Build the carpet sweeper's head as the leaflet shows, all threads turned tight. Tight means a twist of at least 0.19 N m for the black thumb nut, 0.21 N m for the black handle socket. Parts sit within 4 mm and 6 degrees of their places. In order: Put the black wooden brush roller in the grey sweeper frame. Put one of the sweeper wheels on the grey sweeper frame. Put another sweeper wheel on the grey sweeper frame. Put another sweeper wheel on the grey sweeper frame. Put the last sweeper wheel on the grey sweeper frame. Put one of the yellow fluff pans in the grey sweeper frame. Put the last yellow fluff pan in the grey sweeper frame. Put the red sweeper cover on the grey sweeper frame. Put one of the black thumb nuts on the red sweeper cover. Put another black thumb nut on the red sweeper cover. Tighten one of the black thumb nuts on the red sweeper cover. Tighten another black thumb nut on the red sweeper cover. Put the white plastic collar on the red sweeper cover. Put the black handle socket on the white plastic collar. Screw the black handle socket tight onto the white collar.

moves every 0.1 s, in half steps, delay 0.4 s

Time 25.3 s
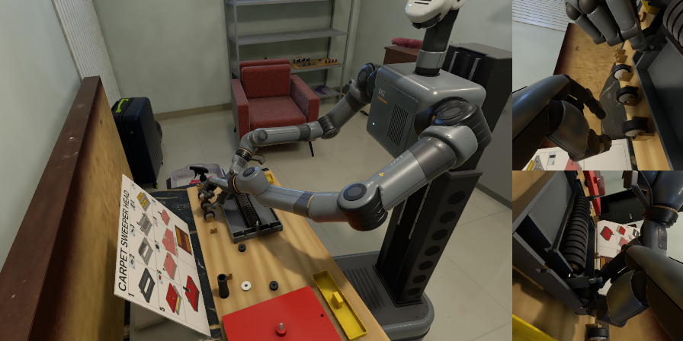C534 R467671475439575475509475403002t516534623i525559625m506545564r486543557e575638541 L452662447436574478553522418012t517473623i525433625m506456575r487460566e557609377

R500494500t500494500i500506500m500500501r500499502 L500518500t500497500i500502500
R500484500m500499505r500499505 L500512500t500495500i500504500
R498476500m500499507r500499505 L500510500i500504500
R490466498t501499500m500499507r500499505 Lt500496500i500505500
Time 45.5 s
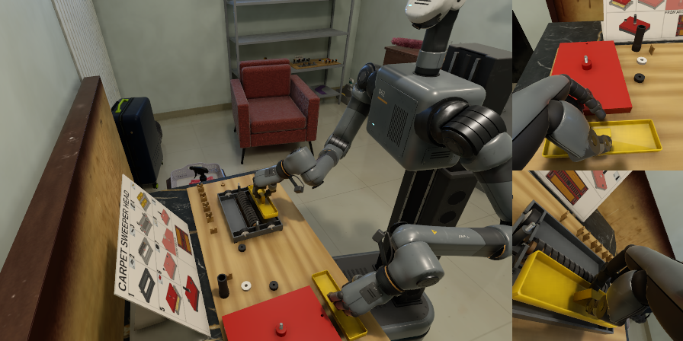C534 R500664457490595530401490500001t517534624i525559624m506545564r486543556e578646514 L548669360483584552582483555013t517474624i525433625m506457575r487460566e662633376

R500506500507500504500 L500510500t500495500i499506500
R502506498507500504500 Lt500495500i499506500
R504506499508500502500 Lt500496500i499506500
R506506499 L500500500t500496500i499507500
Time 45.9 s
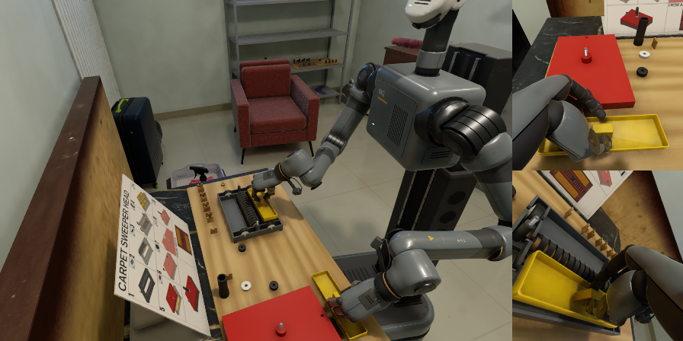C534 R500667458490595530401490500001t517534624i525559624m506545564r486543556e576645517 L548673360483584552582483555012t517474624i525434625m506457575r487460566e662633377

R509504498502500500500 Lt500498499i499504498
R506506499 Lt501492497i499508496m500500498r500500499
R502510498 Lt502487496i499512495m500500497r500500497
R500512500 Lt502486496i499512495m500500497
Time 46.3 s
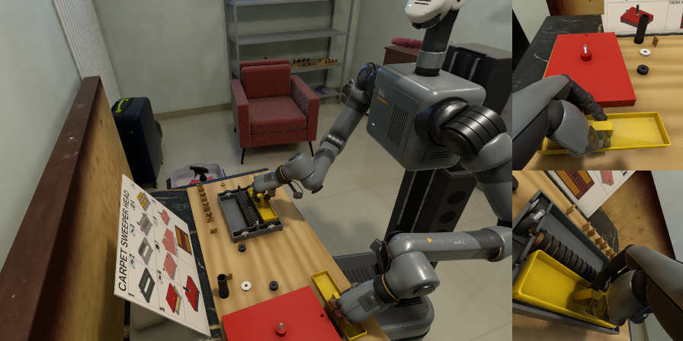C534 R500668458489593536401488500001t517534624i525559624m506545564r486543556e576645517 L548674360483584552582483555002t517468624i525441626m506457575r487460566e662633377

R498510500 Li499513495m500500497r500500497
Lm500500497r500500497
R500502500 Lm500500497
Lm500500497r500500497
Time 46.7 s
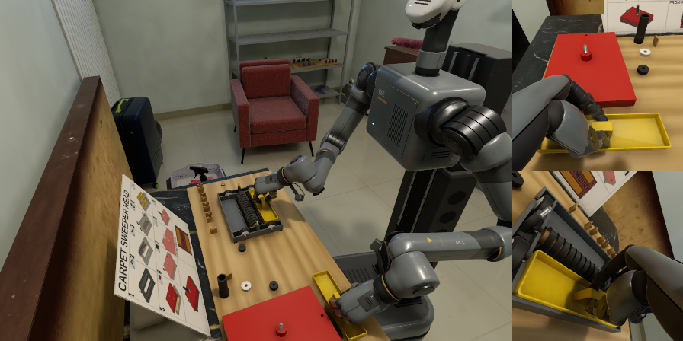C534 R501670458488593536401488500001t517535624i525559624m506545564r486543556e576645517 L548674360483584552582483555001t516467623i524443625m506457573r487460565e662633377

hold
Rt502509497i499491497 L500498500m500500497r500499497
Rt501503499i500497499 L500488500
R500498500t500499500i500501500 L497472504m500500497r500499498
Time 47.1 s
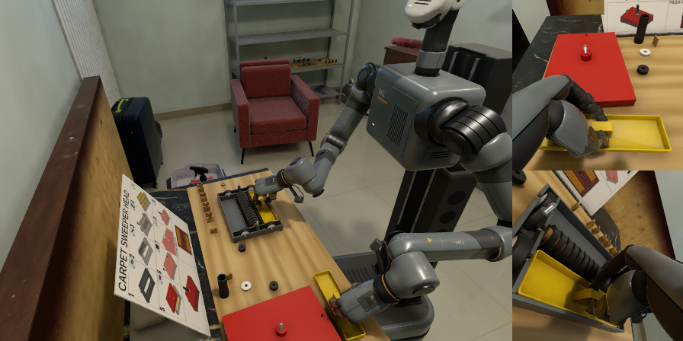C534 R501671458489593536401488500001t517535624i525559624m506545564r486543556e577645517 L548674360483584552582483555001t516467623i524443625m506457568r487460561e662633377

Rt500499500i500501500 L484446519
Rt500498500i500502500 L468424539
R500498502t500498500i500502500 L447418563500498500500t504487496m500499499r500499499
R500494502t500493500i500506500m500500502r500499502 L430426584
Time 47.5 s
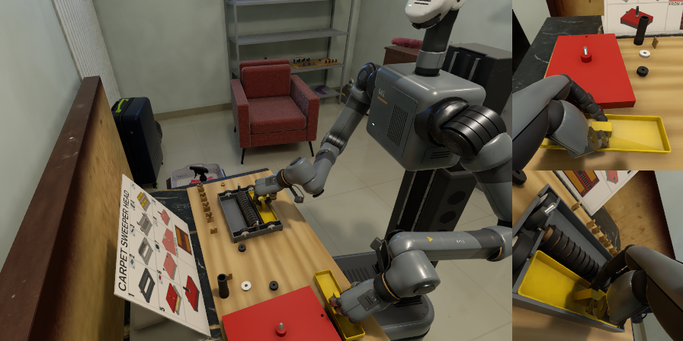C534 R501671458489593536401488500003t517534624i525560625m506545564r486543556e577645517 L548671360483584552582483555000t515467623i524443625m506456565r487459558e662633377

R500488500m500499505r500499505 L421450592502498498500
R500478502t500497500i500501500m500498507r500498506 L418478594
R500454512496496499500t500495500i500505500m500499507r500498506 L418494596502498500500
R501432529488492498500t500494500i500506500m500500506r500499505 L420498596
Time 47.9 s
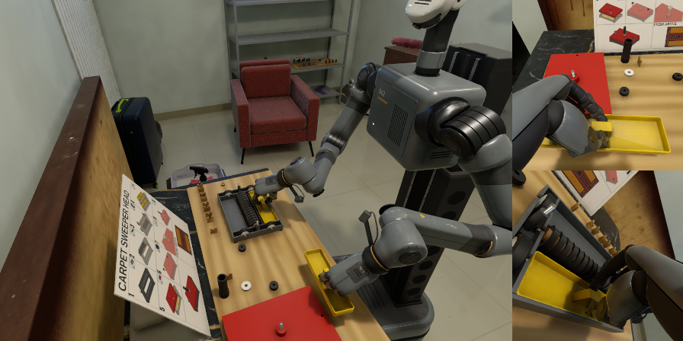C534 R501670458489593536401488500007t517530624i525563625m506545564r486542557e576645517 L537655373482584552581483556001t516467623i524443625m506456564r486458556e652637373

R500420561476484495500r500500504e518500563 L420498596502498500500
R501422590464476495500e543500592 L420500596
R500440612454468495500m500500501 L420498598500498500500
R502462623450466494500 L420498598500498500500
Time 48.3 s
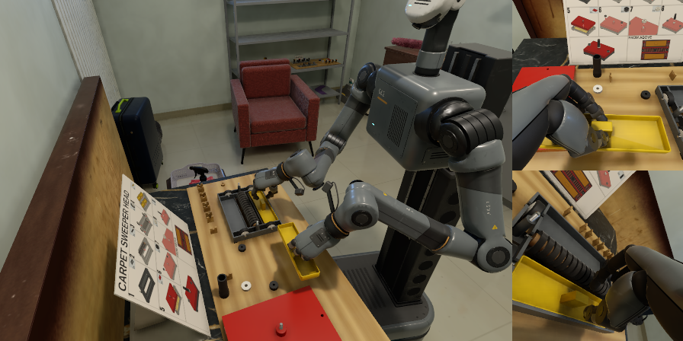C534 R501661460488594532401488497016t517524624i526569625m506543572r487540564e577645519 L519652393482583552580481557001t516467623i524443625m506456563r486458556e631644373

R502482625450466494500 L420500596502498500500
R501494620450466494500e590486558 L420502594502498500500
R499500620448466494500e566498515 L423502593e412486544
R497504618450468494500e533498507 L423508591502498500500e412472524
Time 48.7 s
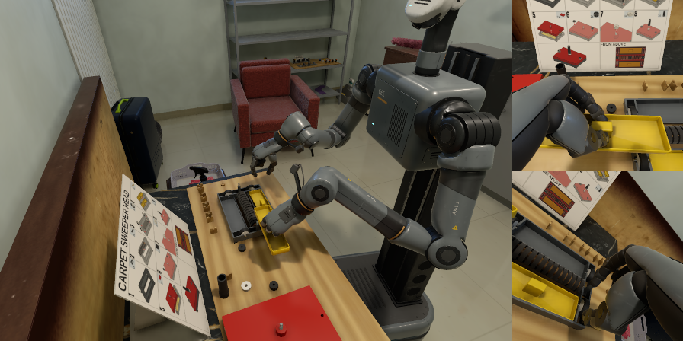C534 R501649478488599503402489481021t517521624i526572625m506544574r487540566e585645535 L504652412482583553579480558001t516467623i524443625m506456563r486458556e615646378

R497502607454470495500e503490517 L427528583e420464505
R498500593460472496500e482486521 L432548574502498500500e431466507
R500498563470480496500 L453546552e453474503
R500498533484490499500 L476532528e475486501
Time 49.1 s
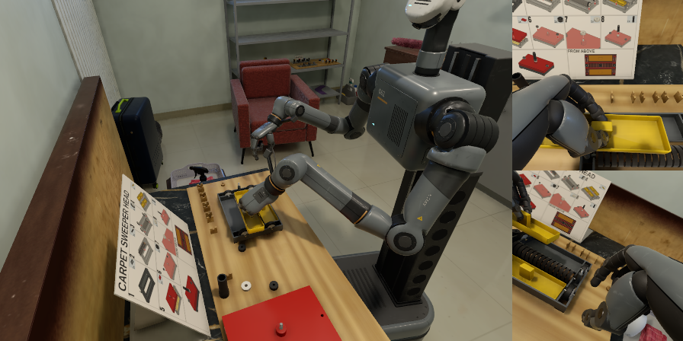C534 R501648506498592461410481460021t517521624i526572625m506544575r487540566e605642548 L485653435482583553579479558001t516467623i524443625m506456563r486458556e589643389

R502498511494496499500 L493518507t505488497e492496500
L500506500
hold
hold
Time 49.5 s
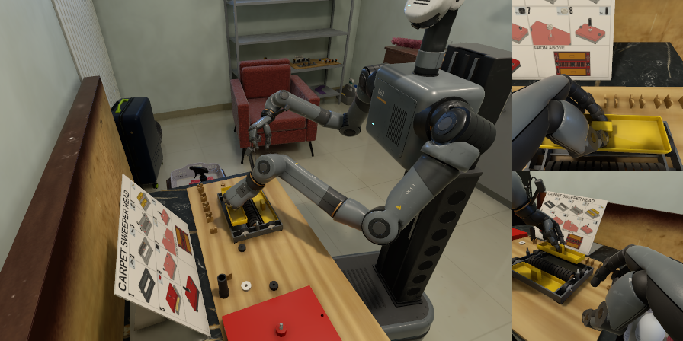C534 R501648521507581442416473453021t517521624i526572625m506544575r487540566e602640551 L474662447482583553578479559001t516467623i524443625m506456563r486458556e578637390

L502508500493504496500
R500500500 L504516501485508493500
L502520502489506494500
L500522502
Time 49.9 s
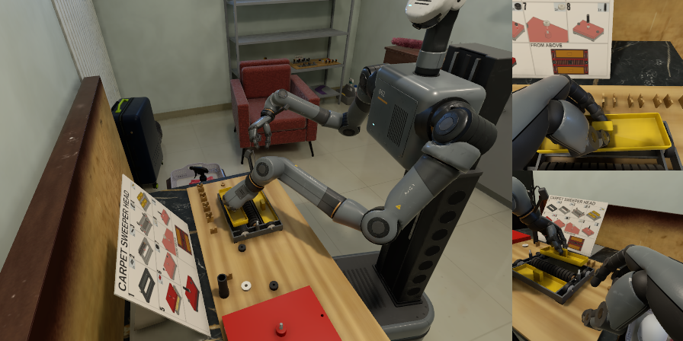C534 R501648521508581441416474452021t517521624i526572625m506544575r487540566e602640551 L474662447482582554578479559001t517467623i524443625m506456563r486458556e578637390

L499514504
L499506506
L499504504504500501500
L500506500507500504500
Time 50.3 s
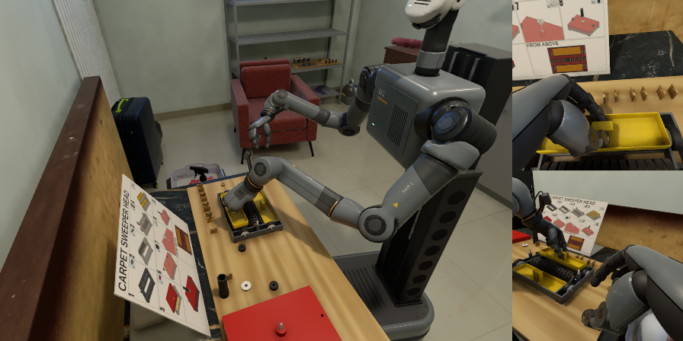C534 R501648521508581441416474452021t517521624i526572625m506544575r487540566e601640551 L474667448487587548580480557001t517467623i524443625m506456563r486458556e576636391

L498508498509500504500
L499508496508500502500
L497506495504500501500
L495504495
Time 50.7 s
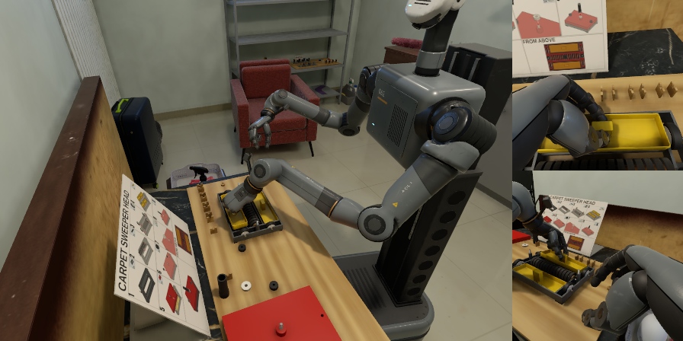C534 R501648521508581442416474452021t517521624i526572625m506544575r487540566e601640551 L474668448486585551580480557001t517467623i524443625m506456563r486458556e577637391

L497506495502500500500
L498510498
L502512500t503487496
L502510500
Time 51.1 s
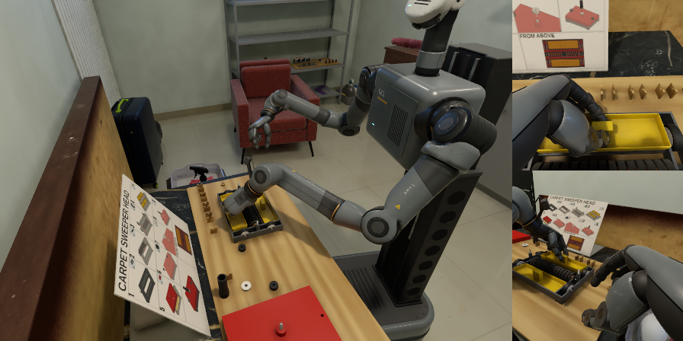C534 R501648521508581441416474452021t517521624i526572625m506544575r487540566e601640551 L473670448485583554580478556001t517467623i524443625m506456563r486458556e578638390

hold
hold
hold
Lt501493498i499506498
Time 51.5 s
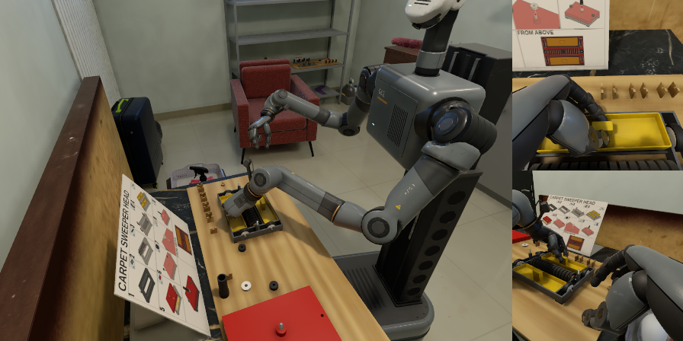C534 R501648521508581441416474452021t517521624i526572625m506544575r487540566e601640551 L473672448485583554580478556001t517467623i524443625m506456563r486458556e579638390

Lt501500500i500501500
Lt500501500i500499500
L500500500t500502500i500499500
L500498500t500502500i500498500
L500492500t500502500i500497500
L500482500t501506500i501492500m500501504r500501504
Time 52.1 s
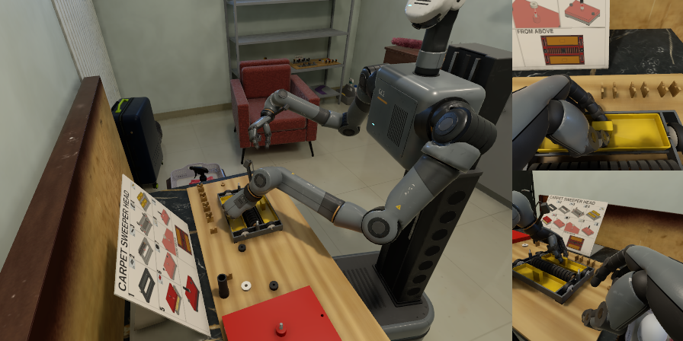C534 R501648521508581441416474452021t517521624i526572625m506544575r487540566e601640551 L473672447485583554580478556003t516468624i524442625m506456563r486458556e579638390

L501472496498500500500t500501500i500497500m500501507r500502506
L505456485496500499500t500505500i500494500m500500508r500502508e491490484
L512446468491500496500t500507500i501492500m500500506
L523460435483498493500m500500504r500500504
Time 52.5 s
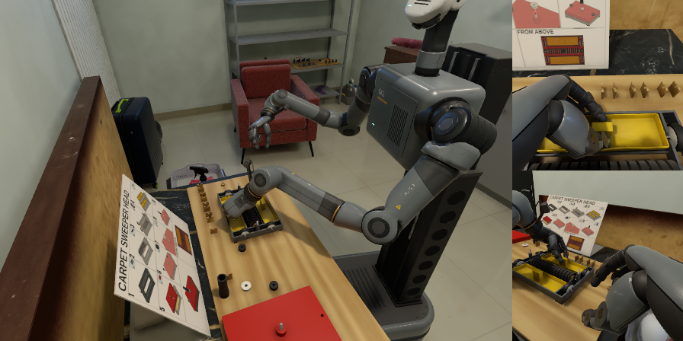C534 R501648521508581441416474452021t517521624i526572625m506544575r487540566e601640551 L473671447485583554580478556007t516471624i525439625m506456564r486458556e579638390

L531482406476498489500m500500503
L536494391472498486500
L539498385470498486500r500500501e517488442
L539500383468496486500e520486441
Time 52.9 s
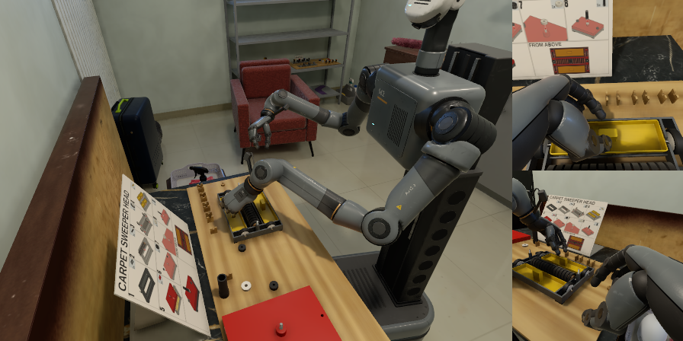C534 R501648521508581441416474452021t517521624i526572625m506544575r487540566e602640551 L475661442486586550579479557017t517477624i526430625m506456573r487460565e578636385

L537500383468496486500e521484443
L539500385468498486500e523482447
L539500385470498486500e526480448
L537498385470496486500e526478450
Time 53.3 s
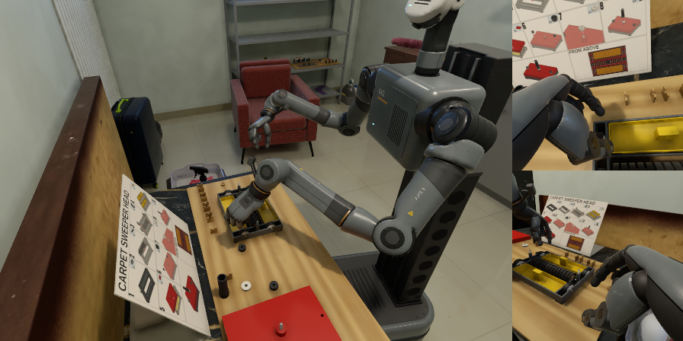C534 R501648521508581441416474452021t517521624i526572625m506544575r487540566e601640551 L483660418494595531576485563021t517480624i526427625m506456575r487460566e583634373

L539500385468496486500e528478450
L539500385468498486500e530476453
L537500385470498488500e532474453
L539502385470496488500e531470455
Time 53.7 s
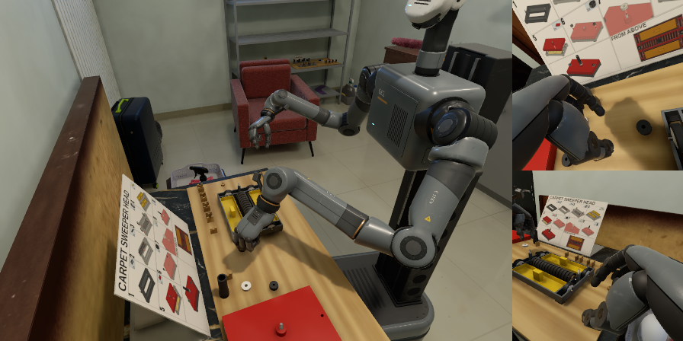C534 R501648521508581441416474452021t517521624i526572625m506544575r487540566e601640551 L492660392503600508574492567022t517480624i526427625m506456575r487460567e588630362

L538502387468496486500
L535500393470496486500
L531500406476498489500
L521502437483498493500
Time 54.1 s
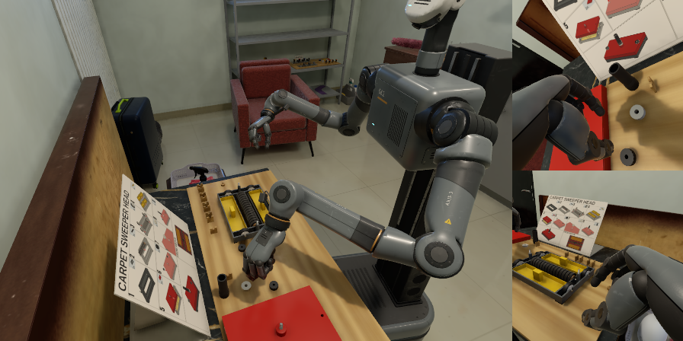C534 R501648521508581441416474452021t517521624i526572625m506544575r487540566e601640551 L499660370511599488572500569022t517480624i526427625m506456575r487460567e594626354

L511500465491500496500
L505500487
L502500498498500500500
L500500502
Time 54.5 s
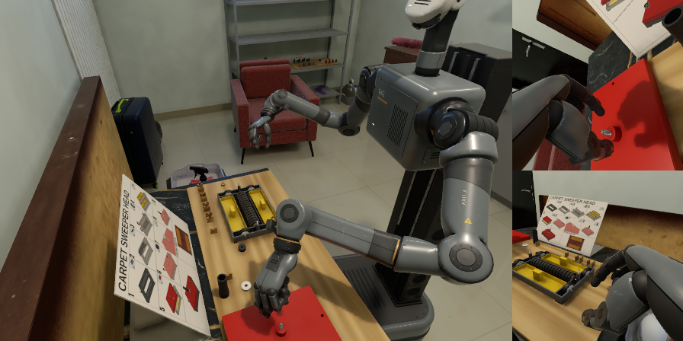C534 R501648521508581441416474452021t517521624i526572625m506544575r487540566e601640551 L508661344521592467571509570022t517480624i526427625m506456575r487460567e601619346

hold
hold
hold
L500516500
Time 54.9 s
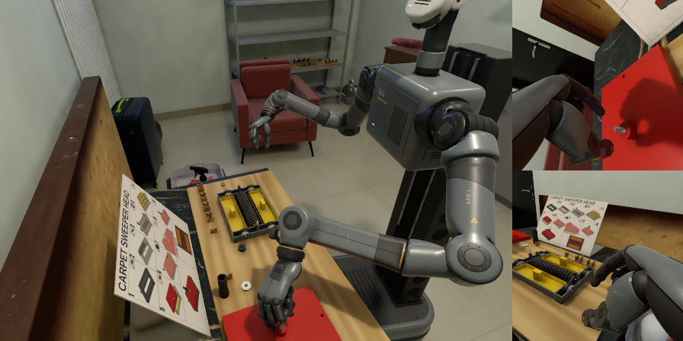C534 R501648521508581441416474452021t517521624i526572625m506544575r487540566e601640551 L509661341523591464571510570022t517480624i526427625m506456575r487460567e601619345

L500530502
L500534502
L500530500
L500528500
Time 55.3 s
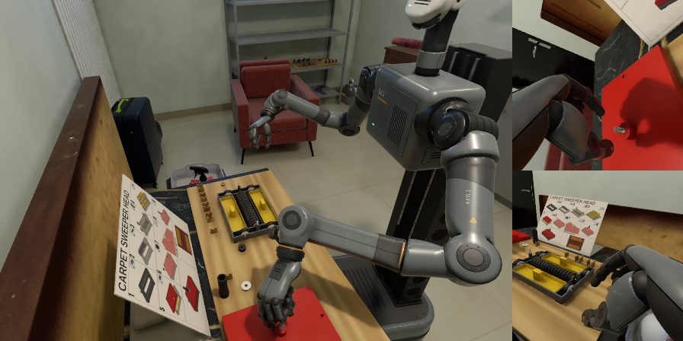C534 R501648521508581441416474452021t517521624i526572625m506544575r487540566e601640551 L509662341523591464571510570022t517480624i526427625m506456575r487460567e601619345

L500524500t500497500i499505500
L500516500t500494500i499507500e500498500
L500512500i499507500
Lt500495500i499507499
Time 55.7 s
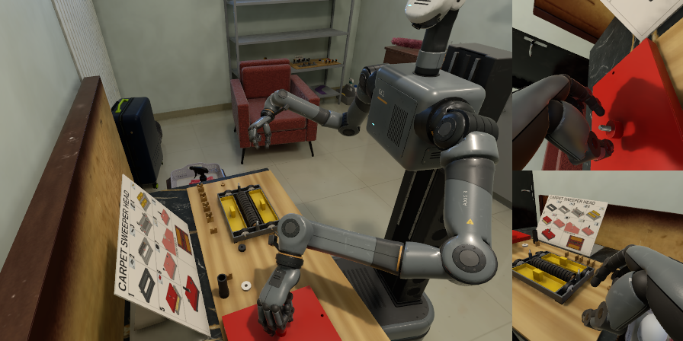C534 R501648521508581442416474452021t517521624i526572625m506544575r487540566e601640551 L509668341523591464571510570022t517480624i526427625m506456575r487460567e601621347

Lt500496500i499507499
Lt501500500i500502500
Lt501495498i500506498m500500499r500500499
Lt501490497i499510496m500500497r500500497
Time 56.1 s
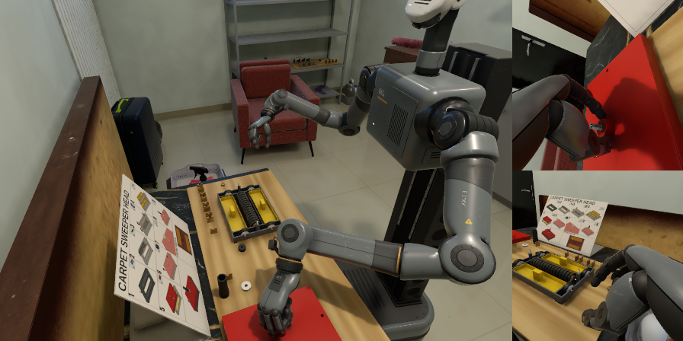C534 R501648521508581442416474452021t517521624i526572625m506544575r487540566e602640551 L508671341523591464571510570012t517475624i525435625m506456575r487460567e601621347

Lt501486496i499513495
L500498500t501487497i499512496m500500497r500500497
L500486500m500500497r500500497
L500470500m500500497r500500497
L500444502m500500497r500500497
L499420506500502500500
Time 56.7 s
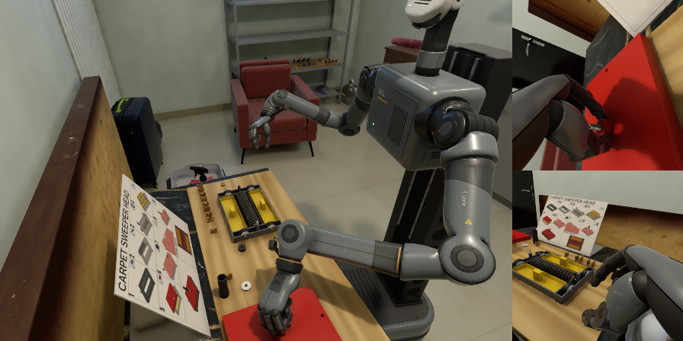C534 R501648521508581441416474452021t517521624i526572625m506544575r487540566e602640551 L509672341523591464571510570010t516474623i525438624m506456572r487460564e601622347

L495412524500510500500t503488497m500500497r500499497
L492422549500518500500e488480489
L486448581500532500500m500500497r500499498e484488497
L481474606498542500500e480500506
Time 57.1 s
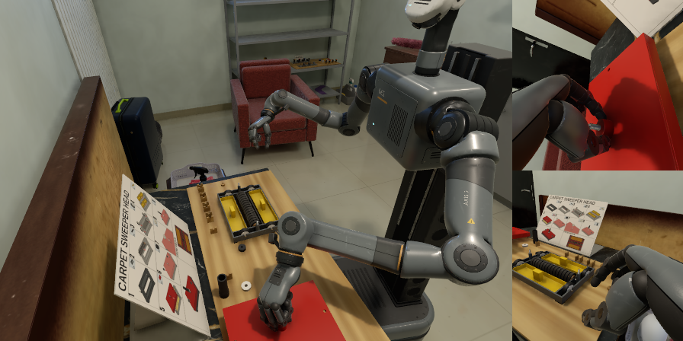C534 R501648521508581442416474452021t517521624i526572625m506544575r487540566e602640551 L508661342522591464571510569010t515473623i525438625m506456568r487460560e601619345

L478492622500548500500m500499498r500499499e477508514
L478498624500550500500e475510515
L478500624500550500500e470510519
L478500624502550498500e468510520
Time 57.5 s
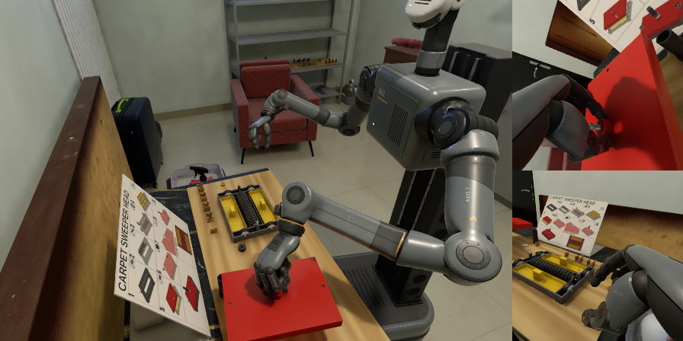C534 R501648521508581442416474452021t517521624i526572625m506544575r487540566e601640551 L505649358513590460585511552010t516473623i525438625m506456565r487458557e598617345

L478500624502550498500e465508524
L478500624500552500500e464506526
L478500622500552500500e462506527
L478500622502550500500e459504531
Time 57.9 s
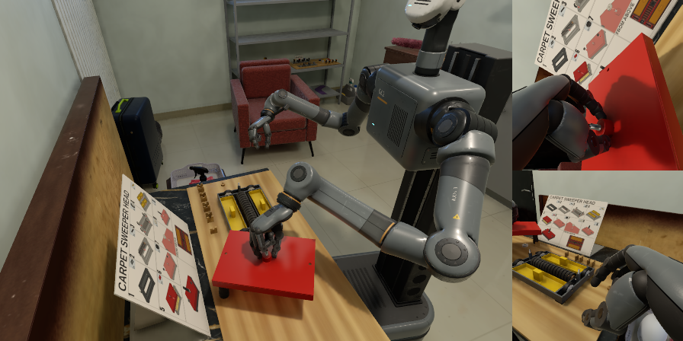C534 R501648521508581442416474452021t517521624i526572625m506544575r487540566e601640551 L500649385498590457598510517010t516473623i525438625m506455564r486458557e591619349

L478498622502550500500e457502532
L478498622502550500500e454498536
L476500622502550500500e454496538
L477500620502550500500
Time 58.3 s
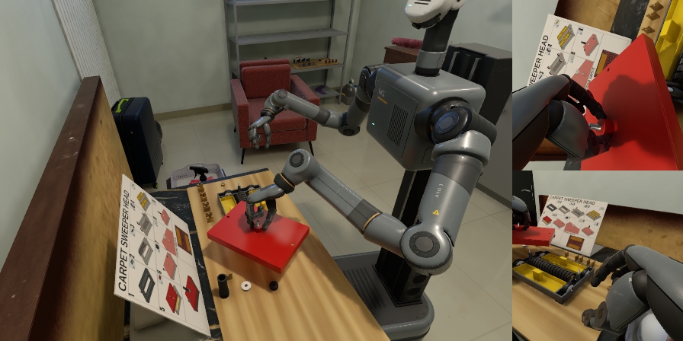C534 R501648521508581442416474452021t517521624i526572625m506544575r487540566e602640551 L495649411482590460597510479010t516473623i525438625m506455564r486458557e583620355

L478502612502548500500
L481506598502542500500
L487526567502528500500
L493544535502514498500
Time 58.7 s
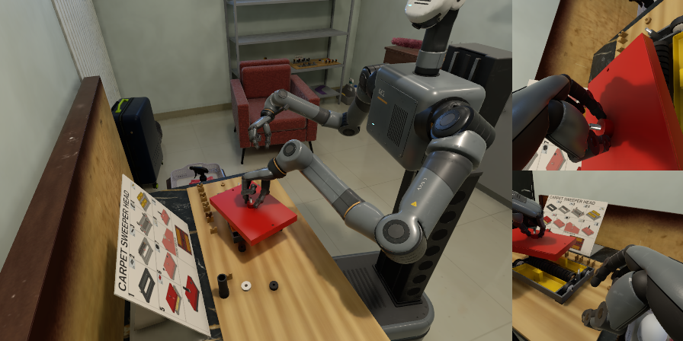C534 R501648521508581442416474452021t517521624i526572625m506544575r487540566e602640551 L489649438469590469583510445010t516473623i525438625m506455564r486458557e572619364

L498542512502506498500
L500530500
L500514498
hold
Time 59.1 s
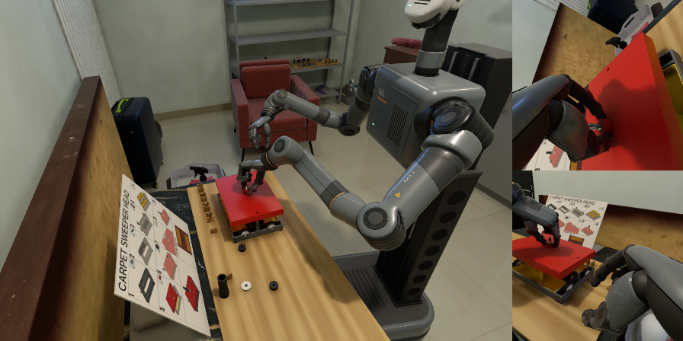C534 R501648521508581441416474452021t517521624i526572625m506544575r487540566e602640551 L486653453463590477570510429010t516473623i525438625m506455564r486458557e567619370

hold
L502508500502498502500
L502516498502496502500
L502518498502496500500
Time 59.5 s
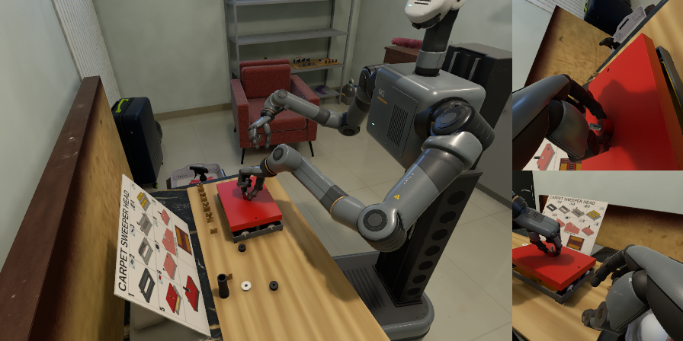C534 R501648521508581442416474452021t517521624i526572625m506544575r487540566e601640551 L486658454463590478568510428010t516473623i525438625m506455564r486458557e569621371

L502514500502498500500
L502512500
L500512500
L500508500
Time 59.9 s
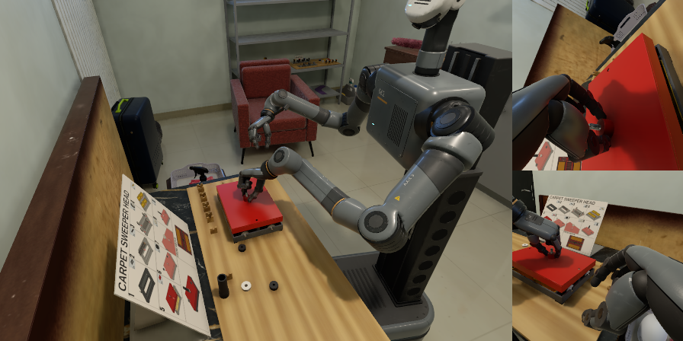C534 R501648521508581441416474452021t517521624i526572625m506544575r487540566e601640551 L486661454463590478570512429010t516473623i525438625m506455564r486458557e570623372

L500504500
hold
hold
hold
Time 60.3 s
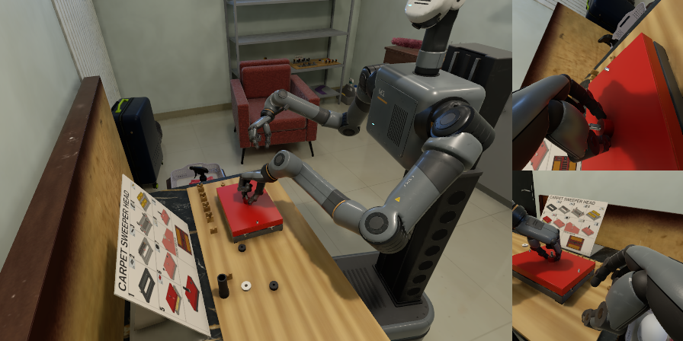C534 R501648521508581441416474452021t517521624i526572625m506544575r487540566e601640551 L486664454463590479570512430010t516473623i525437625m506455564r486458557e571624372

Rt500499500i500502501m500500501
Rt500492501i501510502m500501512
Rt500480501i502519501m500510531
Rt500473499i503527498m500539545
Rt501476498i502524497m500560536
Rt500484497m500544518
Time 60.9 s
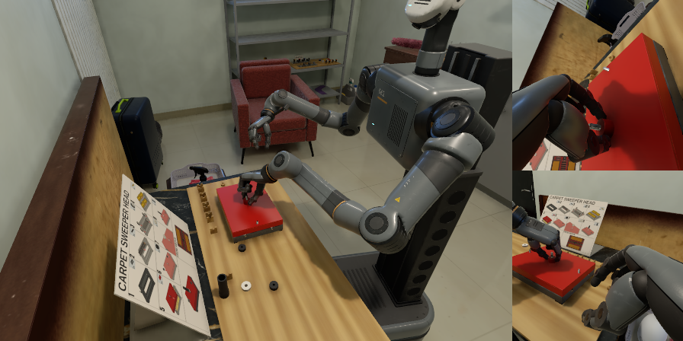C534 R501648521508581441416474452022t517520624i526573625m506543576r487540566e601640551 L486664454463590479570512430010t516473623i525438625m506455564r486458557e571624372

Rm500525501
Rt500497499m500511499 L502500500
hold
Rt500505502i499495502m500493500 Lt502494499i500506498
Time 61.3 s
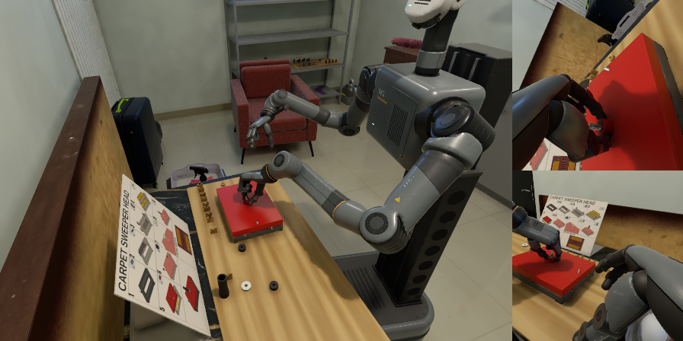C534 R501648521508581441416474452088t517492623i529604624m506590625r487540566e601640551 L486664454463590479570512430010t516473623i525438625m506455564r486458557e571624372

Rt500510502i499489502m500489500 L500498500t500501500i500501500
Rt500515502i499489501m500489500 Li500499500
Ri499489500m500490500 Lt500501500i500498500
Rt500507500i499491499m500489500 Lt500501500i500498500
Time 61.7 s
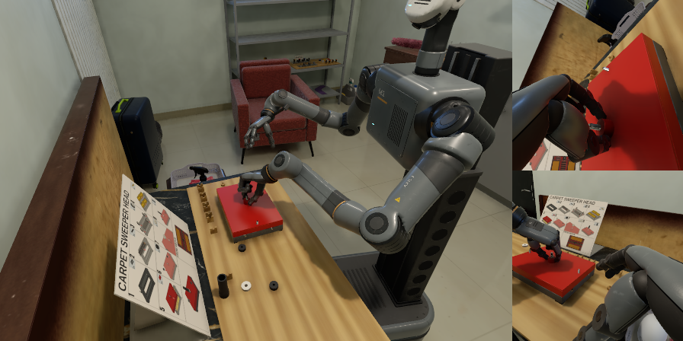C534 R501648521508581441416474452096t517488622i529605624m506604625r487540566e602640551 L486664454463590479570512430010t516473623i525437625m506455564r486458557e571624372

Ri499490500m500488500 L500496500t500502500i500497500
Rt500503498i499490500m500495500 L500492500t501506500i501493500m500501504r500501504
Rt500508499i500496500m500495500 L500488500m500501507r500501505
Rt500510500i500497500 L500476500i501495500m500501507r500501505e491486494
